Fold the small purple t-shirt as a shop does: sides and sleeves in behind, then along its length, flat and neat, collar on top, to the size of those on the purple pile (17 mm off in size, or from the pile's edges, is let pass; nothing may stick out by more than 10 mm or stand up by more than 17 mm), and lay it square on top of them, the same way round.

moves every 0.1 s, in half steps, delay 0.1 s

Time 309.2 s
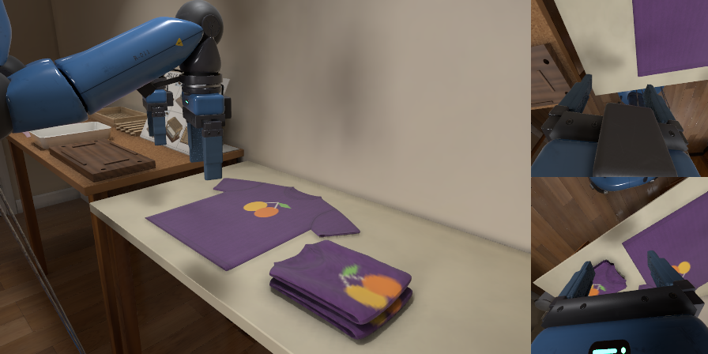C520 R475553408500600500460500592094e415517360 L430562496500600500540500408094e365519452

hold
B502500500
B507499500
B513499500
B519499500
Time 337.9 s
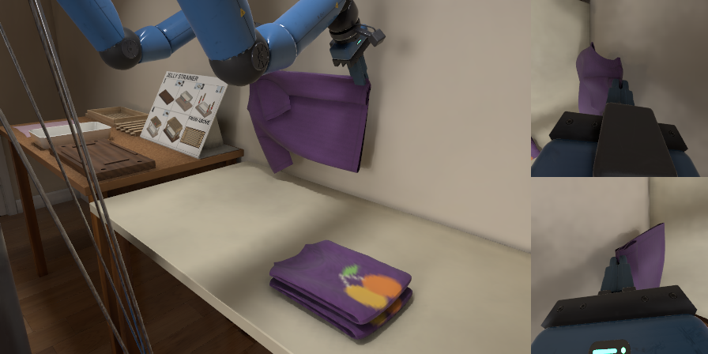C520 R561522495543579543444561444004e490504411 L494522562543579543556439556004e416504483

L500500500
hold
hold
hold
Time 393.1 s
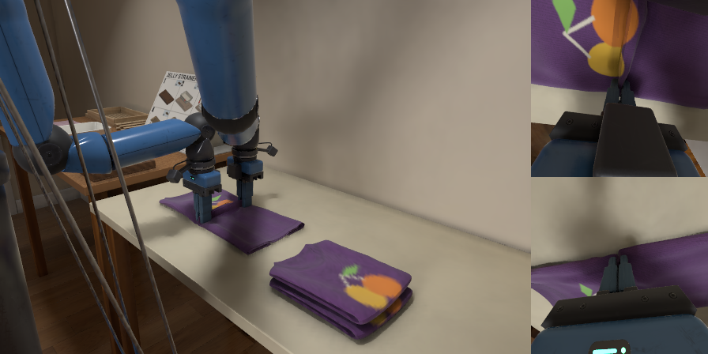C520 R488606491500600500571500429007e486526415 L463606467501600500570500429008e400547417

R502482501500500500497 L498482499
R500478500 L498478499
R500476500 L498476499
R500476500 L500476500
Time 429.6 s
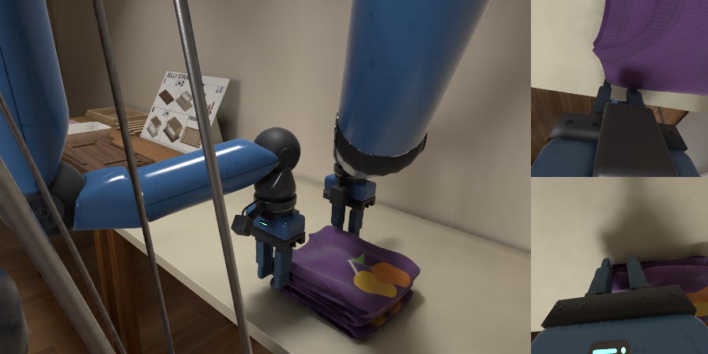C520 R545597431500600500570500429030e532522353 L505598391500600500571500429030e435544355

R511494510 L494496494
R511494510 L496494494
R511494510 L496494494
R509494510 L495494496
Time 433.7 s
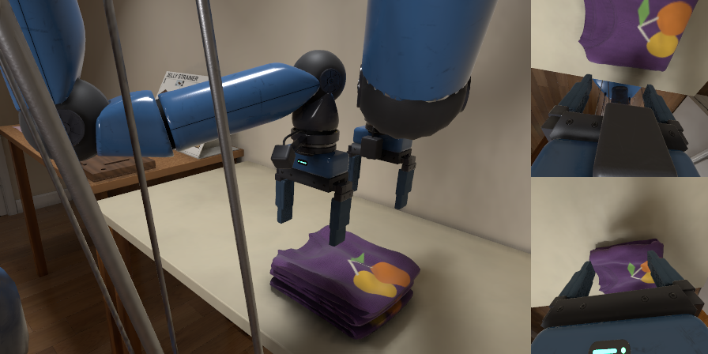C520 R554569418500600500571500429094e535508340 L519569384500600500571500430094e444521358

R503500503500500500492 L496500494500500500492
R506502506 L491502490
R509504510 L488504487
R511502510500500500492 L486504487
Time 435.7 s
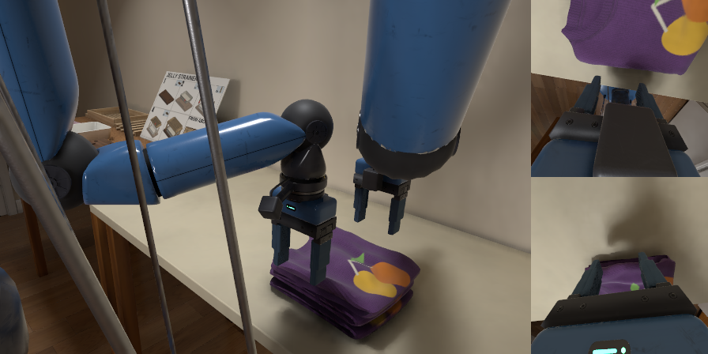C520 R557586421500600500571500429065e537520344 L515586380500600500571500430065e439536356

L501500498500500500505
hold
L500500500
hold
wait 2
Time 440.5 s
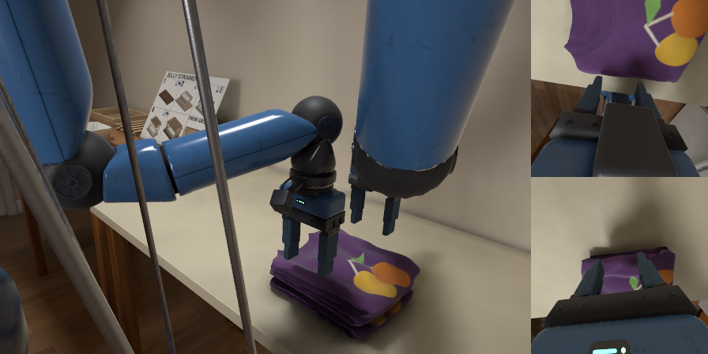C520 R554584418500600500571500429060e535523340 L519585383500600500571500429060e444536358

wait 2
R500496500 L500494500
R500482500e500482500 L500482500e502482501
R500466500e500464500 L500466500e502464501
R500454500e500458500 L501454498e502456501
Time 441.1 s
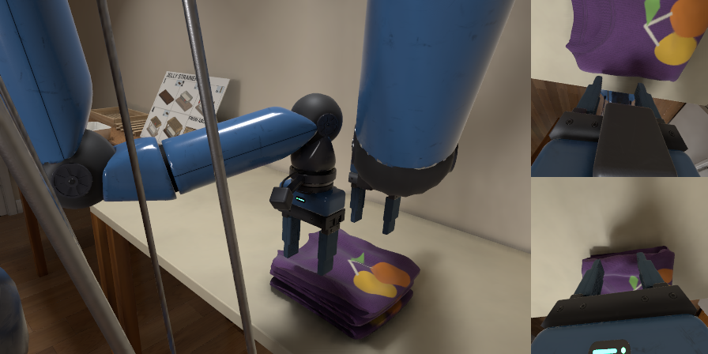C520 R554583418500600500571500429060e535522340 L519583384500600500570500429060e444535358

R499450497e501460498 L501450498e502460501
R500454500e500460500 L500454500e502460501
R500462500e500460500 L500462500e500460500
R500474500e500462500 L500476500e498462499
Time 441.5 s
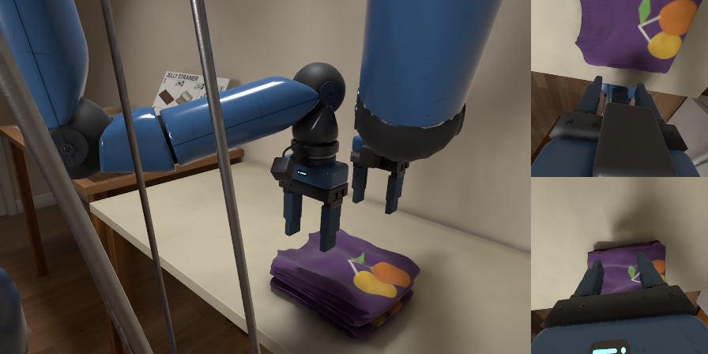C520 R554572418500600500571500429060e535513340 L519572383500600500570500429060e444525358

Re500478500 Le498478499
hold
L498498499
hold
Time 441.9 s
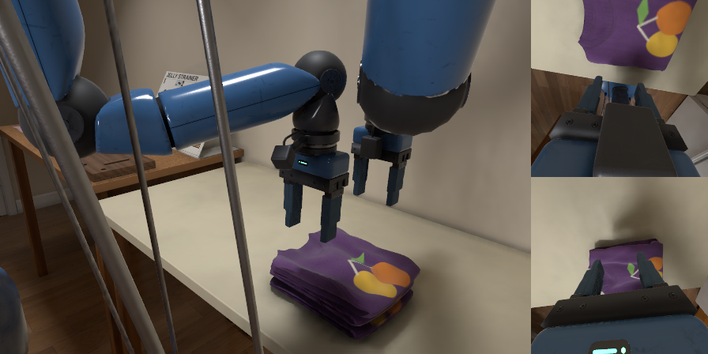C520 R554569418500600500571500429060e535508340 L519569383500600500570500429060e444520358

hold
R500500500 L500502500
R500512500e500514500 L500512500e502512501
R500528500e501532498 L500528500e502530501
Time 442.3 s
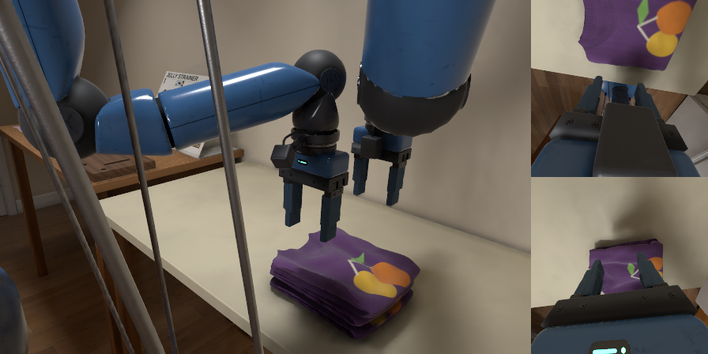C520 R554569418500600500571500429060e535508340 L519569383500600500570500429060e444520358

R500542500e501542498 L500540500e500540500
R500548500e500542500 L500548500e500542500
R500548500e500542500 L500550500e500542500
R500544500e500542500 L500544500e500542500
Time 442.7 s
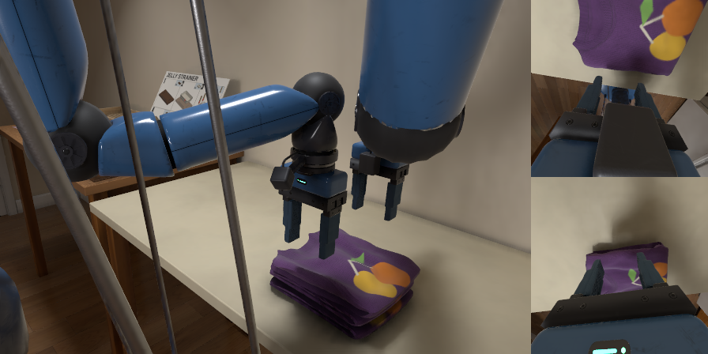C520 R554578418500600500571500429060e535516340 L519578383500600500570500429060e444528358

R500536500e501542498 L500534500e500540500
R500520500e501536498 L500520500e502534501
hold
hold
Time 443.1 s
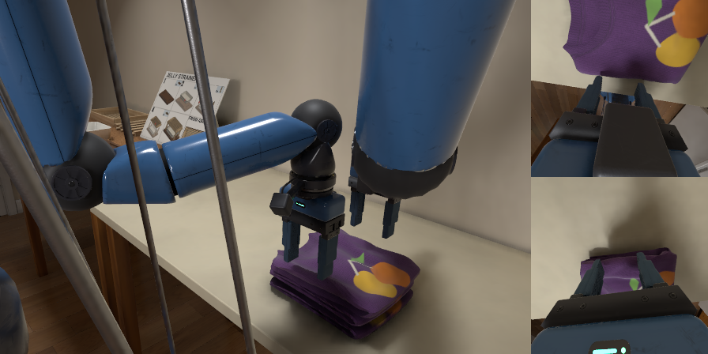C520 R554586418500600500571500429060e535525340 L519586384500600500570500429060e444537358

hold
hold
hold
R492500518500500500492 L482502504500500500492
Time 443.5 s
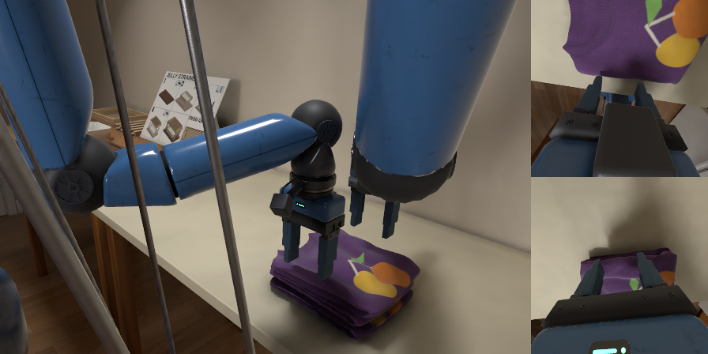C520 R554586418500600500571500429060e535525340 L519586384500600500570500429060e444537358

R484502535 L463502510
R480500538 L459502513
R481502536 L463504515
R482506534 L464506517499498502492
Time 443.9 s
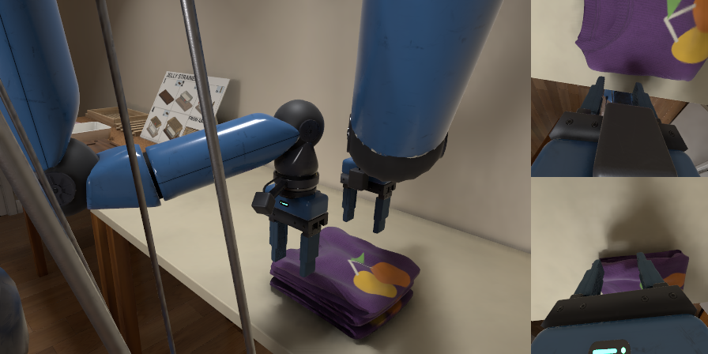C520 R551586425500600500571500429053e535521346 L512586386500600500570499429052e439538356

R483508530500500500492 L468508519
R486512529 L471514517502500501492
R484516526502500501492 L476518515
R490518516 L484518509500500500492
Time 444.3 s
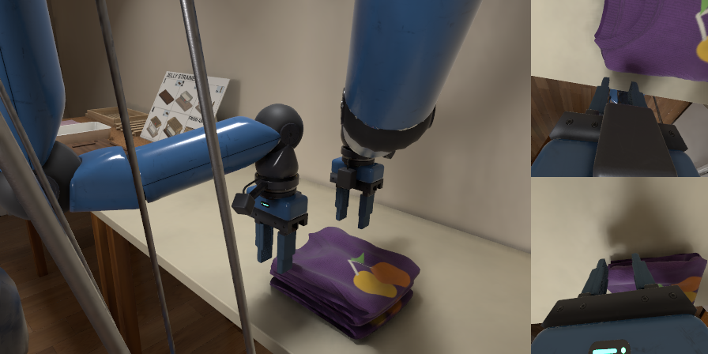C520 R547589431500600499571500429037e534515354 L505589390500600500571500429036e434538354

R496516505500500500492 L494516504
R497514501 L499516502500500500492
R498512499502500501492 L502512501
R500506500 L500506500500500500496
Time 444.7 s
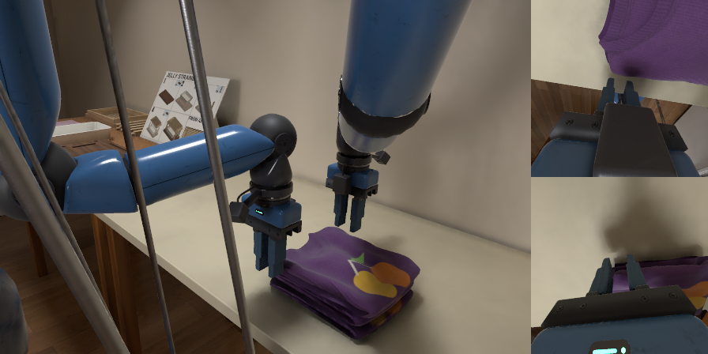C520 R546593433500600500571500429021e534512357 L504593391500600500571500429020e433538354

R500502500500500500496 L500502500
hold
hold
hold
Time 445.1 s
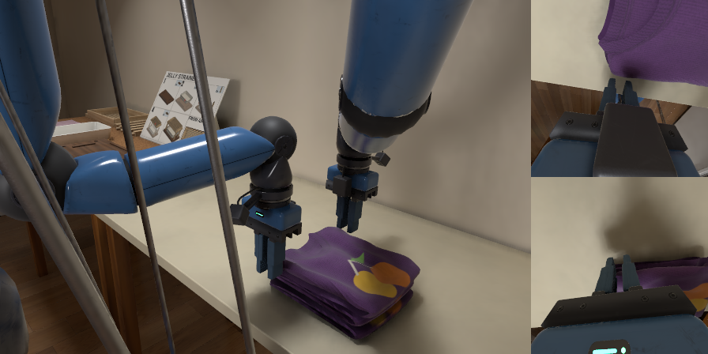C520 R546593433500600500571500429016e534512357 L504593391500600500571500429016e433538354

hold
R498502495 L503502503
R494504494 L504504506
R492506493 L506504506
R492504493 L507504505
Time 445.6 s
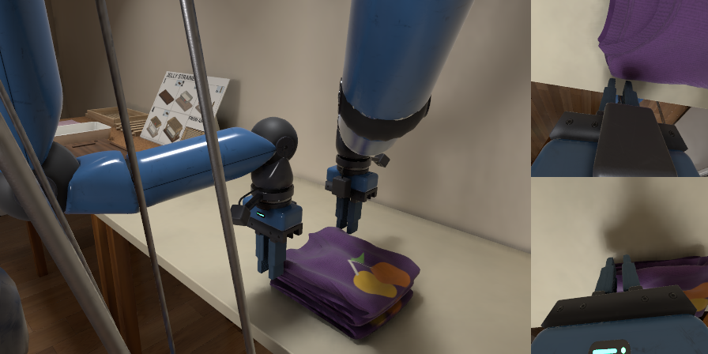C520 R545594432500600500571500429016e533513356 L504594392500600500571500429016e434538354

R492504493 L505504504
R492504493 L504504506
R493504491 L504504506
R494504492 L505504504
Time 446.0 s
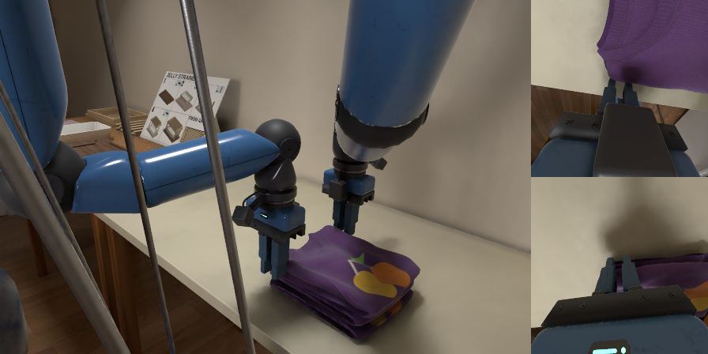C520 R543595431500600500571500429016e532515354 L506595393500600500571500429016e435538355

R494506494 L507504505
R492504493 L506504506
R492504493 L504504506
R494506492 L505504504
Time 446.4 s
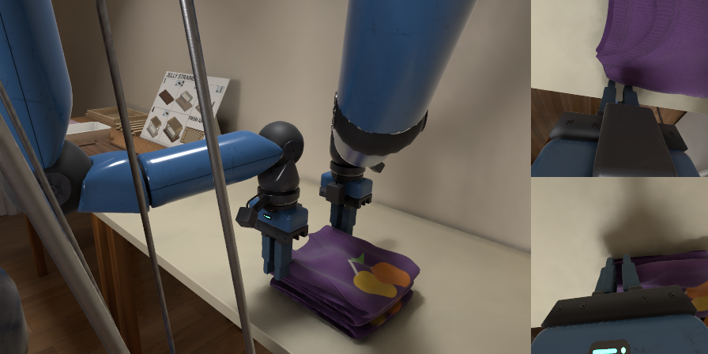C520 R542596429500600500571500429016e532517352 L507596394500600500571500429016e437538356

R496504494
hold
hold
hold
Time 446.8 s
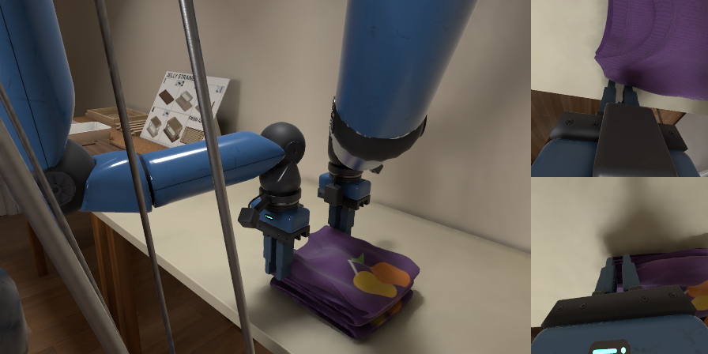C520 R541596428500600500571500429016e531517351 L508596394500600500571500429016e438538356

R505502504 L495500496
R510500508 L490498492
R513496511 L491496490
R512492513 L493492491
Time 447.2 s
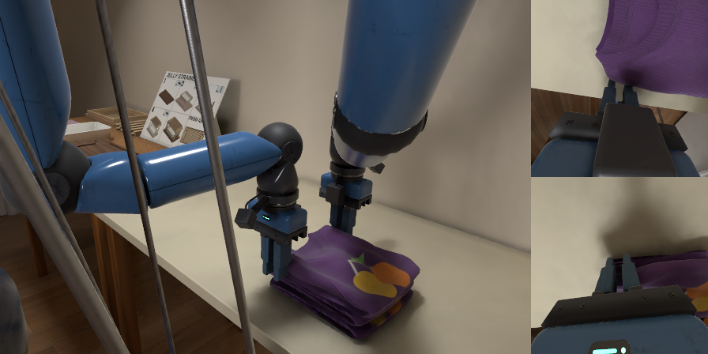C520 R542596429500600500571500429016e532516353 L506596393500600500571500429016e436538356

R512488513 L491488490
R511486510 L491486490
R506480506 L494482494
R503474503 L498476495
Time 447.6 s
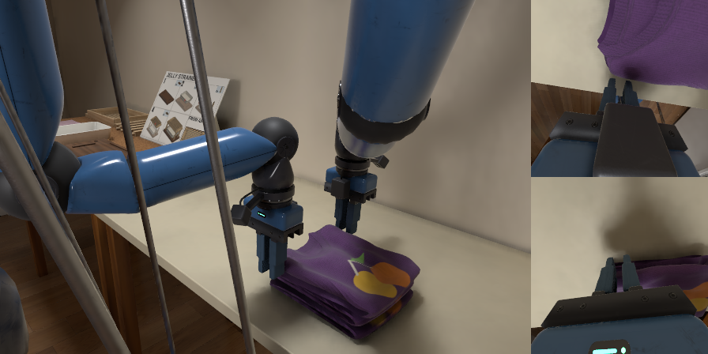C520 R545594432500600500571500429016e533514356 L504593391500600500571500429016e434538354

R503468497 L502468494
R504464495 L504464495
R504476495 L503476497
hold
